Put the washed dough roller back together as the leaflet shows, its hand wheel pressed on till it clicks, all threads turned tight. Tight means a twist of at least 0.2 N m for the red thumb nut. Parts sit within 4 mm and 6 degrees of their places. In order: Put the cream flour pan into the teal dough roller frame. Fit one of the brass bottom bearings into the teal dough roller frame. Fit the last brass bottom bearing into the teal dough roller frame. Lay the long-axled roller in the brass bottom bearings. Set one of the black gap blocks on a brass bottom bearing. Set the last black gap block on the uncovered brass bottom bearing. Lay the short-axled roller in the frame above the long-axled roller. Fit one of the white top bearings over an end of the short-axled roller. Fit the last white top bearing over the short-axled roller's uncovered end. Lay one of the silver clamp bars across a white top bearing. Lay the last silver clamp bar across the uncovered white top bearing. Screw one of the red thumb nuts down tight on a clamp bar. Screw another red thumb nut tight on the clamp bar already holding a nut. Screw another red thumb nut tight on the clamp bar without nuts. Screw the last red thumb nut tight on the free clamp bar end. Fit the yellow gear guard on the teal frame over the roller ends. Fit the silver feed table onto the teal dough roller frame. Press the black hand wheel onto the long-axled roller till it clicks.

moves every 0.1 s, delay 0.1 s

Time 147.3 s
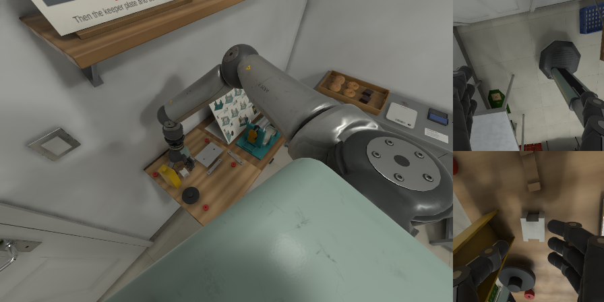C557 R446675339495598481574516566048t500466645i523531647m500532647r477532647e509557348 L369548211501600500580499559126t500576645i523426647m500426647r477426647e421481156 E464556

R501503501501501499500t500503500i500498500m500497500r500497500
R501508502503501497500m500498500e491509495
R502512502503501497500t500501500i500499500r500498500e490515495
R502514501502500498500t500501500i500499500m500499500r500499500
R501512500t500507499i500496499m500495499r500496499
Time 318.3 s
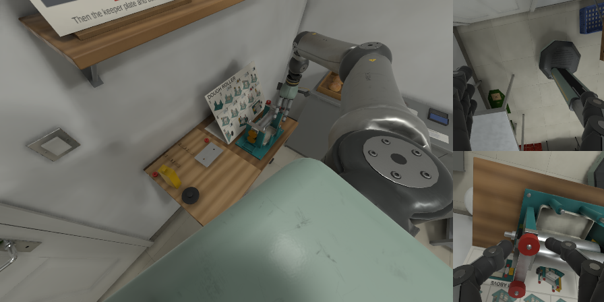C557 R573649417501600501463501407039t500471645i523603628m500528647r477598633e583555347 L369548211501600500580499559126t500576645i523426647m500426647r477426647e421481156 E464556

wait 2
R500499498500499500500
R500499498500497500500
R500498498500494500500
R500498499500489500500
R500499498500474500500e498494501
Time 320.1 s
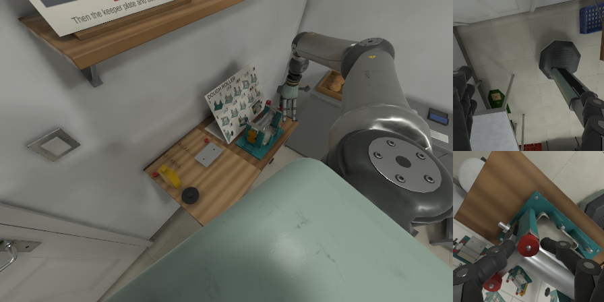C557 R573649417501600501509501400028t500475645i523603629m500521647r477601630e583553347 L369548211501600500580499559126t500576645i523426647m500426647r477426647e421481156 E464556

Rt500505500m500494500
Rt500505500m500499499
Rt500506498i500499501m500488496r500501499
Rt500520491i500497503m500468483r500498501
Rt500531483i500494505m500453468r500495504
Rt500534480i500492506m500450463r500493505
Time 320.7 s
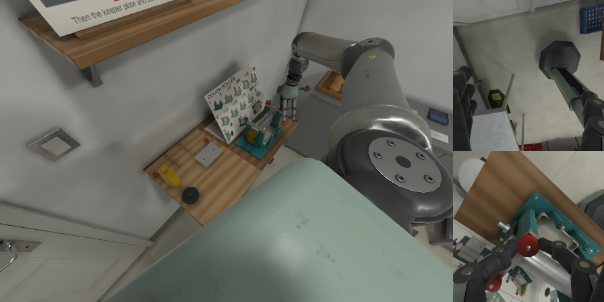C557 R573649417501600501509501400019t500480645i523601630m500517647r477599632e583553347 L369548211501600500580499559126t500576645i523426647m500426647r477426647e421481156 E464556

Ri500493505r500494504
Ri500494505r500497502
Ri500493504r500499501
Ri500493504
Ri500496503
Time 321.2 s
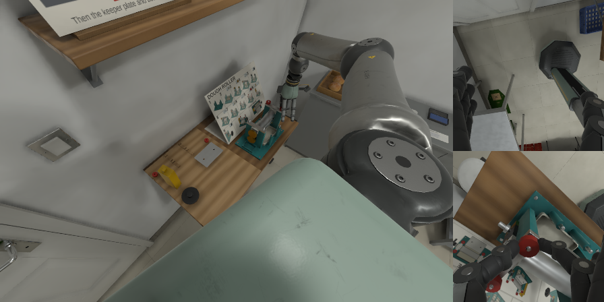C557 R573649417501600500509500400018t500481644i523591639m500517646r477588641e583553347 L369548211501600499580499559126t500576645i523426647m500426647r477426647e421481156 E464556

hold
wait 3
R499497498
hold
hold
Ri500508494r500508494
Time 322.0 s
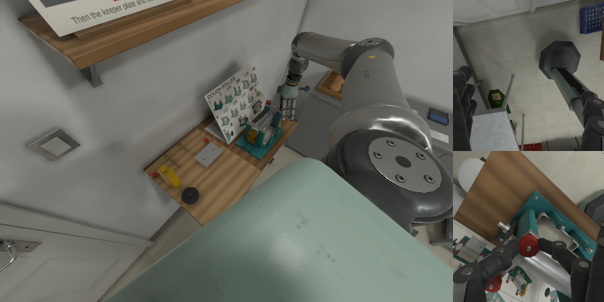C557 R573649417501600500509500400018t500481644i523589640m500517646r477589640e583553347 L369548211501600499580499559126t500576645i523426647m500426647r477426647e421481156 E464556

hold
Ri500508494r500508494
Ri500507494r500507494
Ri500507494r500507493
Ri500507494r500507494
Ri500507494r500507494
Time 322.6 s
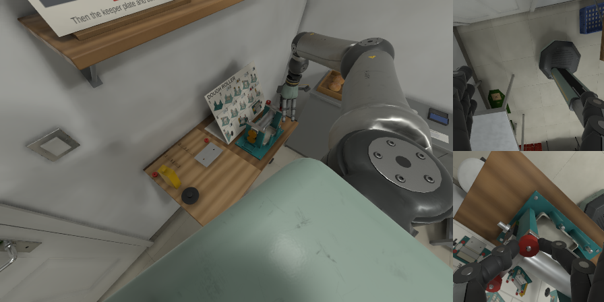C557 R573649417501600500509500400018t500481644i523597634m500517646r477598633e583553347 L369548211501600499580499559126t500576645i523426647m500426647r477426647e421481156 E464556

hold
hold
R499497498501510500500
R499497499501518500500
R499497499501513500500
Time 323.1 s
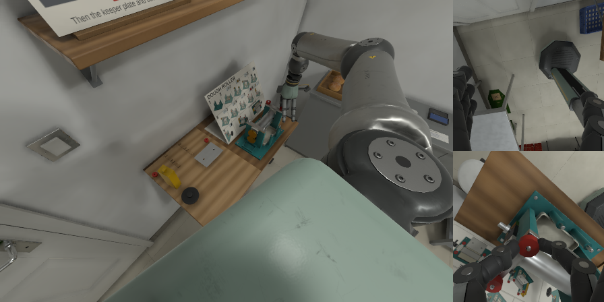C557 R573649417501600501503501400018t500481644i523603629m500517646r477604628e583553347 L369548211501600499580499559126t500576645i523426647m500426647r477426647e421481156 E464556

hold
hold
R499497499500510501500
R499497499501518501500
R499497499501514500500
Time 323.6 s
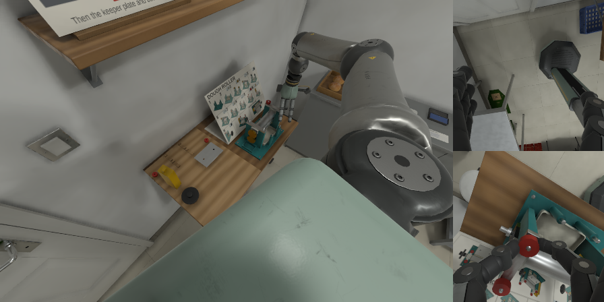C557 R573649417501600500486500401018t500481644i523603629m500517646r477604628e583554347 L369548211501600499580499559126t500576645i523426647m500426647r477426647e420481156 E464556

hold
hold
hold
R499497499501506500500
R499497499501512500500
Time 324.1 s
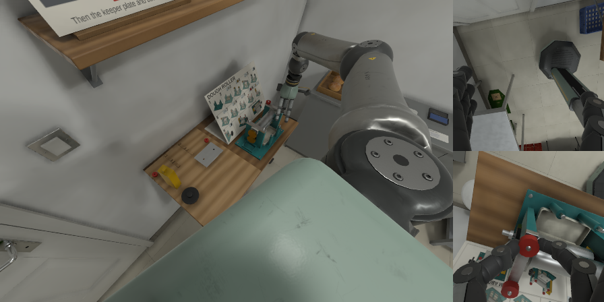C557 R573649417501600500474501403018t500481644i523603629m500517646r477604628e583554347 L369548211501600499580499559126t500576645i523426647m500426647r477426647e420481156 E464556

R499497499501509500500
hold
hold
R499497499500507500500
R499497499501513500500
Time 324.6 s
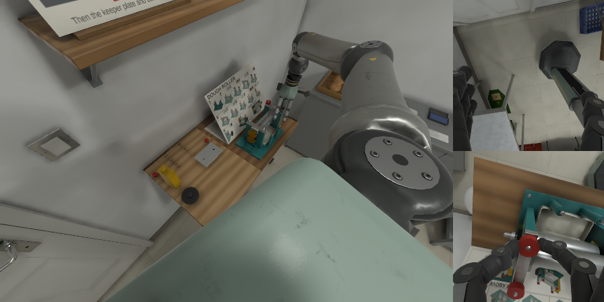C557 R573650417501600501464501407018t500481644i523603629m500517646r477604628e583555347 L369548211501600499580499559126t500576645i523426647m500426647r477426647e420481156 E464556

R499497499501510500500
hold
hold
hold
R499497499501507500500
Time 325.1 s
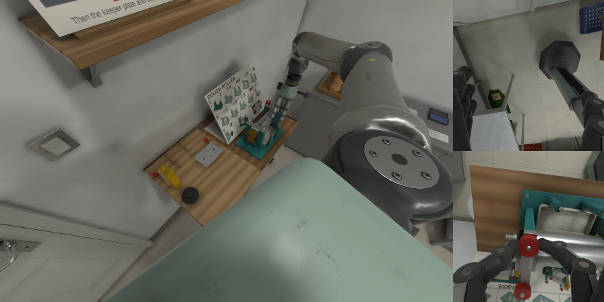C557 R573650417501600501453501412018t500481644i523603629m500517646r477604628e583555347 L369548211501600499580499559126t500576645i523426647m500426647r477426647e420481156 E464556

R499497499501513500500
R499497499501510500500
hold
hold
R499497499500507500500
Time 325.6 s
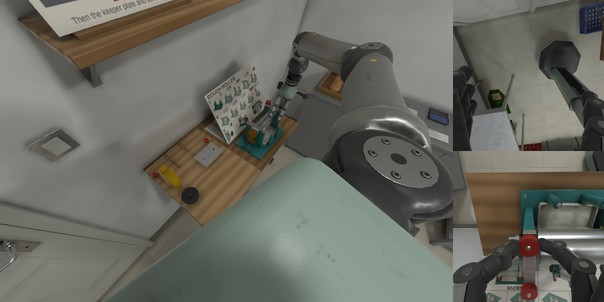C557 R573650417501600501443501418018t500481644i523603629m500517646r477604628e583555347 L369548211501600499580499559126t500576645i523426647m500426647r477426647e420481156 E464556

R499497499500512500500
R499497500501509500500
R499497499501504500500
hold
hold
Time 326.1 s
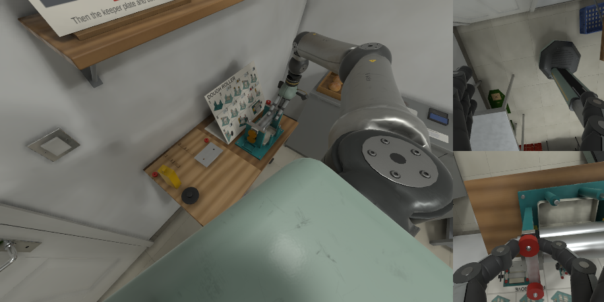C557 R573650417501600500434501425018t500481644i523603629m500517646r477604628e583556347 L369548211501600499580499559126t500576645i523426647m500426647r477426647e420481156 E464556

R500497500501507500500
R500497500501512500500
R499497499501509500500
hold
hold
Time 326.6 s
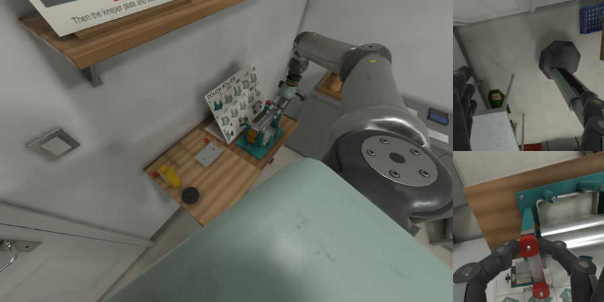C557 R573650417500600501426501433018t500481644i523603629m500517646r477604628e583556347 L369548211501600500580499559126t500576645i523426647m500426647r477426647e420481156 E464556

hold
R500496500501508500500
R500497500501513500500
R500497500501509500500
hold
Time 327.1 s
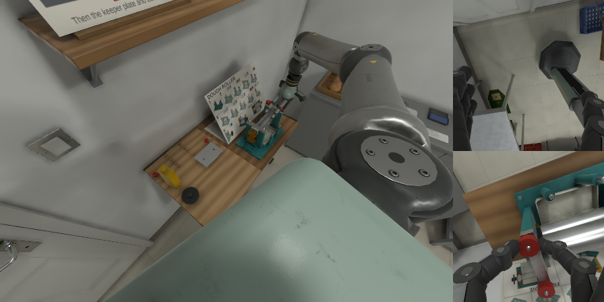C557 R573650417500600501419501441018t500481644i523603629m500517646r477604628e584556347 L369548211501600500580499559126t500576645i523426647m500426647r477426647e421481156 E464556

hold
R500496500500507499500
R499496500500511500500
R499497500501508500500
hold
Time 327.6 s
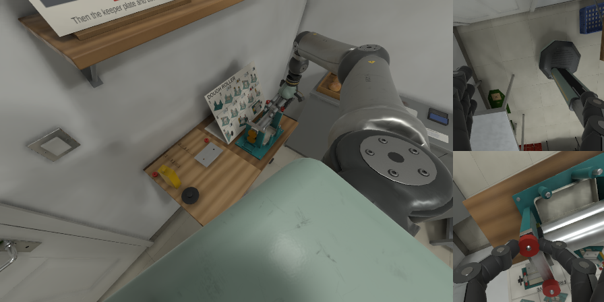C557 R573650417500600500414500449018t500481644i523603629m500517646r477604628e583557347 L369548211501600499580499559126t500576645i523426647m500426647r477426647e420481156 E464556

hold
hold
R500496500501507500500
R500496500501513500500
R500497500501510500500
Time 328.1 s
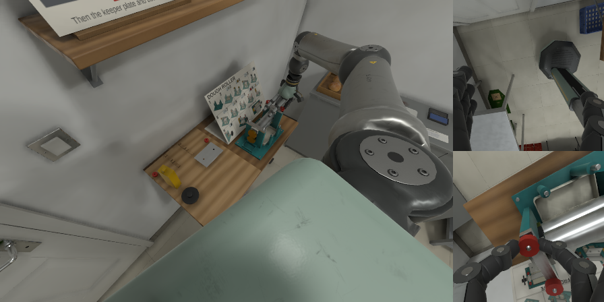C557 R573650417500600501411500455018t500482644i523603629m500517646r477604628e584557347 L369548211501600499580499559126t500576645i523426647m500426647r477426647e420481156 E464556

hold
hold
R500496500500506499500
R500496500500510499500
R500497500501508500500
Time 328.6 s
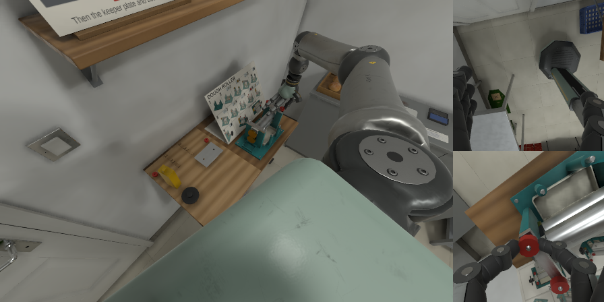C557 R573650417501600500406501466018t500481644i523603629m500517646r477604628e583557347 L369548211501600499580499559126t500576645i523426647m500426647r477426647e420481156 E464556

hold
R500496500
hold
hold
R500496500501506500500
R500496500501510500500
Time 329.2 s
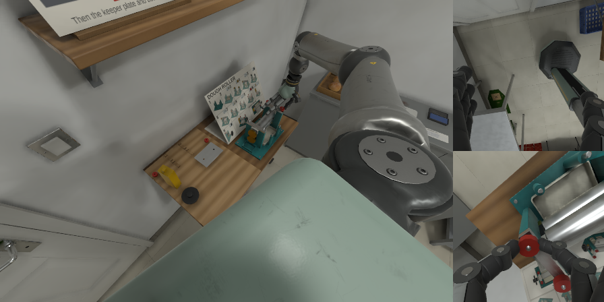C557 R573650417500600501405500469018t500481644i523603629m500517646r477604628e584557346 L369548211501600500580499559126t500576645i523426647m500426647r477426647e420481156 E464556

R500496500500508499500
hold
R500496500501502500500
hold
hold
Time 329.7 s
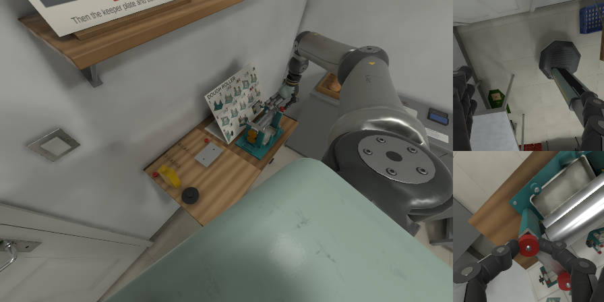C557 R573650417500600500403500477018t500481644i523603629m500517646r477604628e584557346 L369548211501600499580499559126t500576645i523426647m500426647r477426647e421481156 E464556

R500496500501506499500
R500496500501511499500
R500496500501508500500
hold
hold
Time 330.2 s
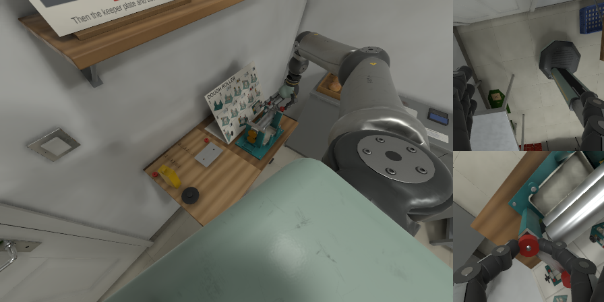C557 R573650417500600501401500486018t500481644i523603629m500517646r477604628e584557346 L369548211501600499580499559126t500576645i523426647m500426647r477426647e421481156 E464556

R500496500500506500500
R500496500500511500500
R500496500501508499500
hold
hold
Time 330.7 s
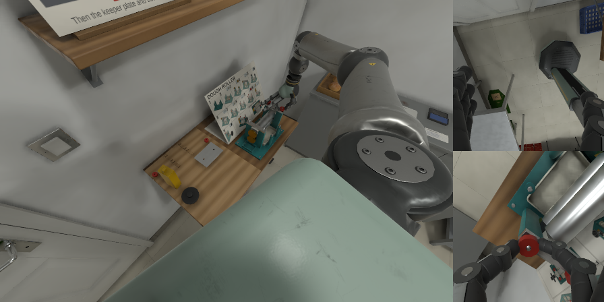C557 R573650417500600500400500495018t500481644i523603629m500517646r477604628e583558346 L369548211501600499580499559126t500576645i523426647m500426647r477426647e421481156 E464556

R500496500501506500500
R500496500501510500500
R500496500501508500500
hold
hold
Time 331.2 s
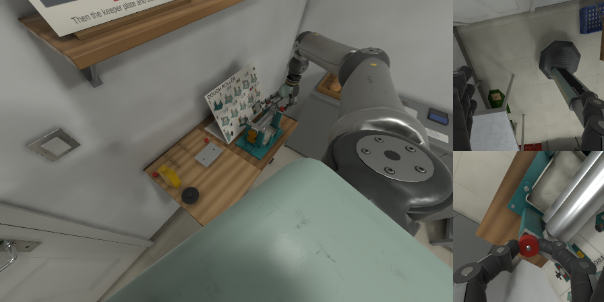C557 R573650417500600501400500503018t500481644i523603629m500517646r477604628e584558346 L369548211501600500580499559126t500576645i523426647m500426647r477426647e420481156 E464556

Rt500526487m500459476r500499500
Rt500509497m500484495r500499500
Rt500499500m500500501r500501500
Rm500500499
Rt500500499m500500499
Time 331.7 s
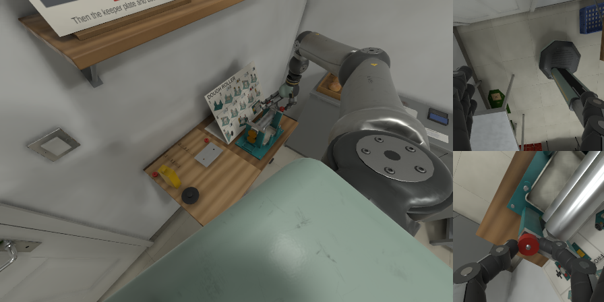C557 R573649417500600501400500504022t500479645i523603629m500519648r477601630e584558346 L369548211501600500580499559126t500576645i523426647m500426647r477426647e421481156 E464556

Rt500500499m500500499r500502499
Rt500498499m500502499r500501499
Rt500493500m500507499
Rt500489500m500510499r500500501
R499497497t500492501i500499500m500507500
R491488492t500497501r500499501e506490498
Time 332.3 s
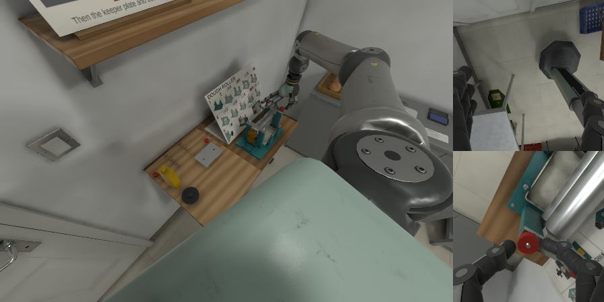C557 R573649417500600501400500504034t500474644i523603629m500525646r477604628e584558346 L369548211501600500580499559126t500576645i523426647m500426647r477426647e421481156 E464556

R480480485e512483494
R468483476500498500500e513487495
R460492469499495500500i500500501e509494496
R457497468499495500500
R455499469500496500500i500500501
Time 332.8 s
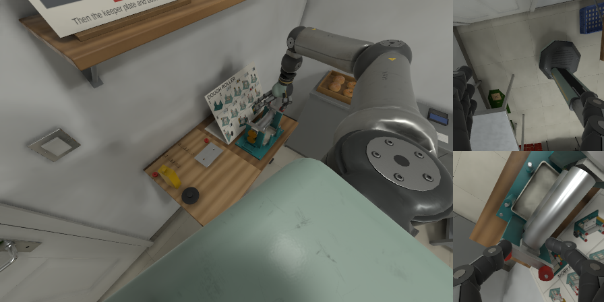C557 R560643408501600501400501501040t500470645i523603629m500528646r477603629e590553343 L369549211501600500580499559126t500576645i523426647m500426647r477426647e420481156 E464556

R455499469500496501500e496496502 Le499501501
R456499468499496501500e493491504
R456499469499496501500i500501499e489492507
R456499468499495500500e484491509
R457499469499496500500e482493510
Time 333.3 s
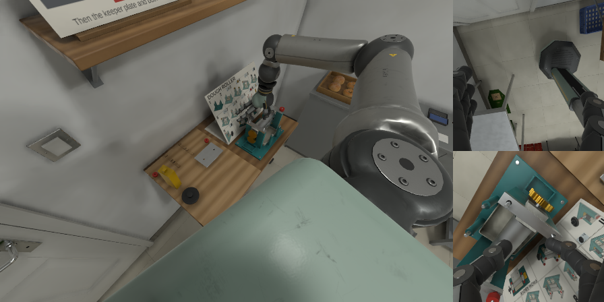C557 R535643392501600501400501493040t500471645i523601630m500528646r477603629e588550344 L369549211501600499580499559126t500576645i523426647m500426647r477426647e420481156 E464556

R456498469500496501500e479492510
R457499469500496501500e474490511
R456499469499496500500
R457499470499496500500
R456499469500496501500
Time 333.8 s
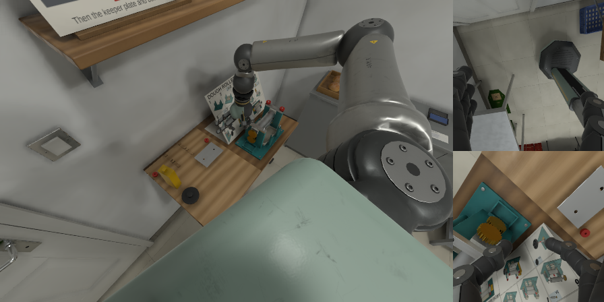C557 R511643375501600501401501485040t500471645i523601630m500528646r477603629e576545350 L369548211501600499580499559126t500576645i523426647m500426647r477426647e421481156 E464556

R457499470500496501500
R457501472499495500500
R457508482500494500500
R458517495500494500500
R468526513500495501500
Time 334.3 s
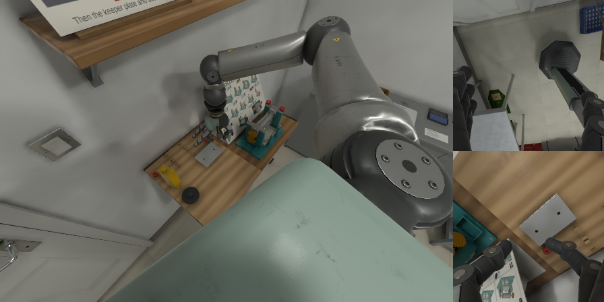C556 R485645361501600501403501475040t500471645i523601630m500528646r477603629e550548356 L369549211501600500580499559126t500576645i523426647m500426647r477426647e421481156 E464556

R479532529500496501500
R488533537500496501500
R490534539500495501500
R491533539500495501500
R492533539501496500500
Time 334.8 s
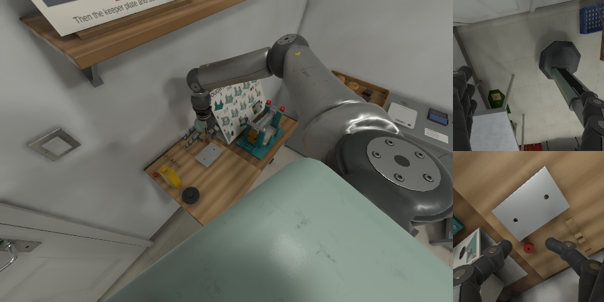C557 R474661375500600500405500468040t500471645i523601630m500528646r477603629e538556356 L369549211501600500580499559126t500576645i523426647m500426647r477426647e421481156 E464556

R492533536501497500500
R493532530501497501500
R496519518
hold
hold
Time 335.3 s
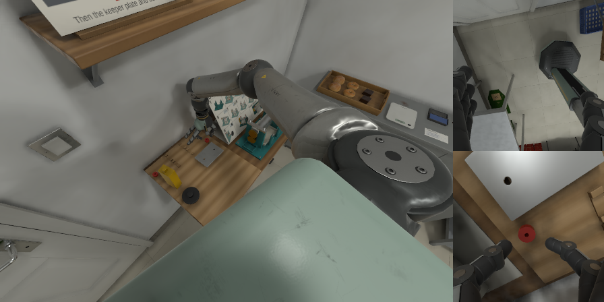C557 R470678392500600500407500462040t500471645i523601630m500528646r477603629e521568351 L369549211501600500580499559126t500576645i523426647m500426647r477426647e422481155 E464556

hold
hold
hold
R501501501
R502502501
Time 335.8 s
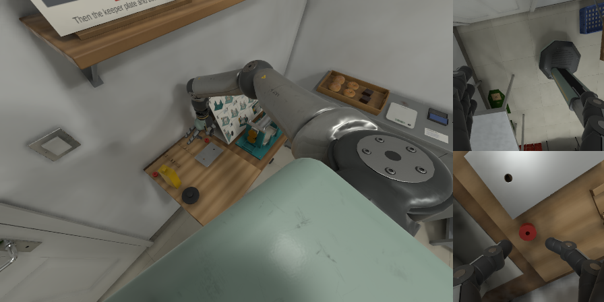C557 R470678392500600500407500462040t500471645i523601630m500528646r477603629e521568351 L369548211501600500580499559126t500576645i523426647m500426647r477426647e421481156 E464556

hold
hold
R502508498500499500500
R502517498500498499500
R501519498
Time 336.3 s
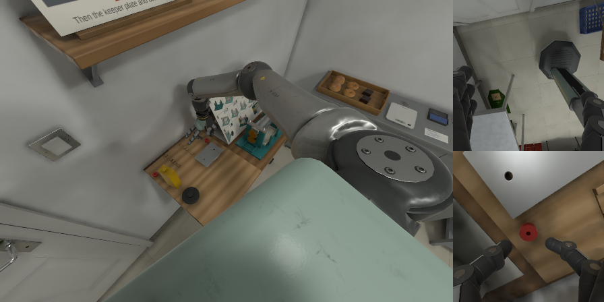C557 R470680392500600500408500462040t500471645i523601630m500528646r477603629e520569351 L369548211501600500580499559126t500576645i523426647m500426647r477426647e421481156 E464556

R501515499501499500500
R502509499
R502502499
hold
Rm500500501
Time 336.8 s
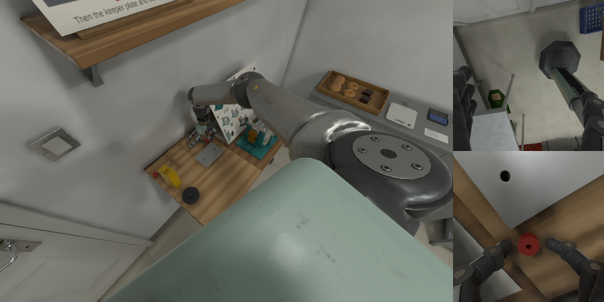C557 R470687392501600501408501460040t500471645i523601630m500528646r477603629e517574348 L369549211501600500580499559126t500576645i523426647m500426647r477426647e421481156 E464556

Rt500502500m500499501
Rt500505500m500496501
Rm500495500
Rt500505500m500495500
Rt500505500m500494500
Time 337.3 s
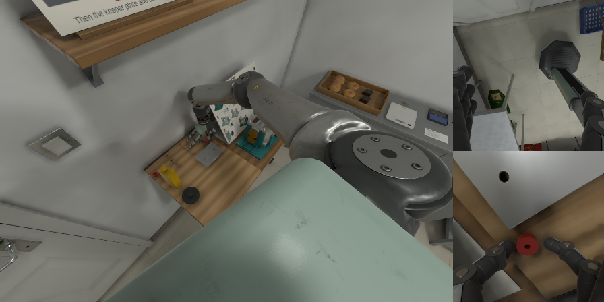C556 R470686392500600501408500460034t500475645i523601630m500526647r477603629e517574349 L369549211501600500580499559126t500576645i523426647m500426647r477426647e421481156 E464556

Rt500505500
Rt500505500m500495500
Rt500505500m500495500
Rt500505500m500495500
Rt500501500m500499500
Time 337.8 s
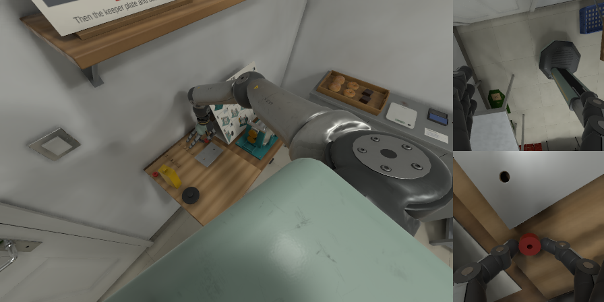C556 R470686392500600501408500460024t500480645i523601630m500521647r477603629e517574349 L369549211501600500580499559126t500576645i523426647m500426647r477426647e421481156 E464556

Rt500504499i500500499m500493498r500499501
Rt500508497i500497502m500487495r500495504
Rt500510496i500494505m500482494r500494505
Rt500510496i500494505m500484494r500494505
Rt500510496i500495503m500483494r500494505
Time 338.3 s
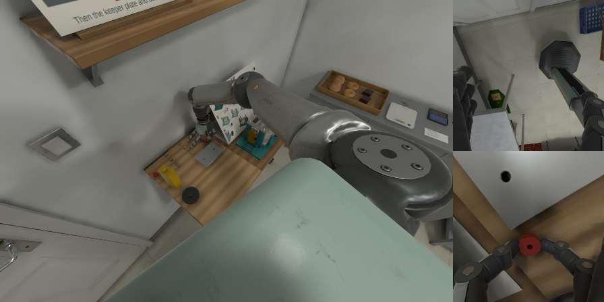C557 R470687392501600501408501460020t500482645i523595636m500520646r477598633e517574348 L369549211501600500580499559126t500576645i523426647m500426647r477426647e421481156 E464556

R501500499i500496503r500494505
Rr500493505
Ri500495503r500493504
R501497499i500498501r500493504
R501480499r500493504e506484506
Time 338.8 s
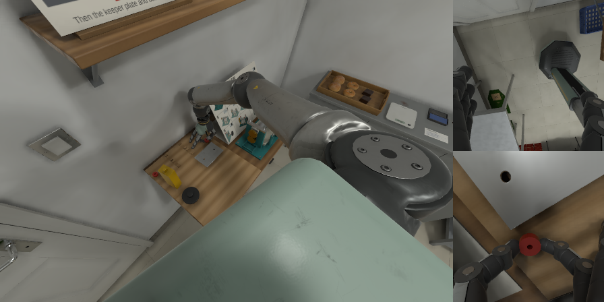C557 R470687392501600501408501460020t500482645i523588641m500519646r477588640e517574348 L369549211501600500580499559126t500576645i523426647m500426647r477426647e421481156 E464556

R502461499i500498501r500493504e516470511
R506450497i500496502r500493503e521464513
R510449494499499500500
R515456492499491500500i500496502r500496502
R520467489499481500500i500496502
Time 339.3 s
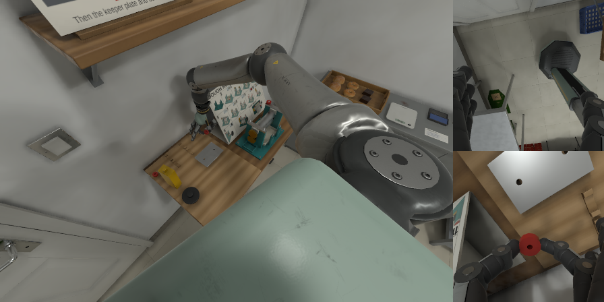C557 R473665391500600501409500458020t500482645i523584642m500519646r477579644e527559354 L369548211501600500580499559126t500576645i523426647m500426647r477426647e421481156 E464556

R523477489499472500500
R524483488499465500500i500497502
R527486487499462500500
R531487485500461500500e529481499
R533487484500461500500i500500499
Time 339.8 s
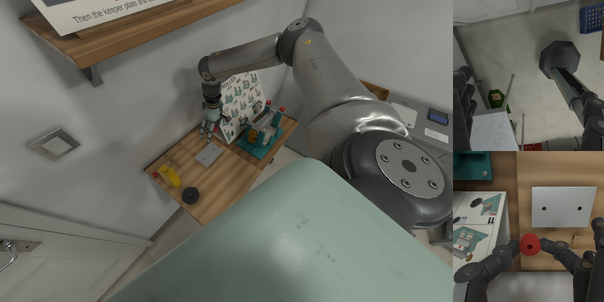C557 R488653384500600501456500410020t500482645i523580645m500519646r477578645e548544356 L369548211501600500580499559126t500576645i523426647m500426647r477426647e421481156 E464556

R533487484499461500500e535490496
R532487485499462500500e534495495
R532487485500461500500i500498501e532496494
R532487486500461500500e534498492
R532488486500461500500e534498490
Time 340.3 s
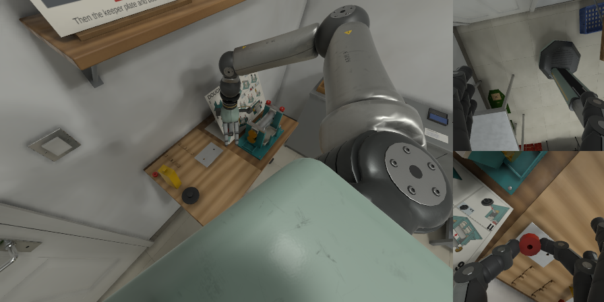C557 R504647377500600500522500402020t500482645i523579644m500519646r477577645e564541353 L369549211501600500580499559126t500576645i523426647m500426647r477426647e421481156 E464556

R529489489500461499500e529496490
R525489493500461500500
R523491498500462500500
R521492504500461500500
R521493512500461499500
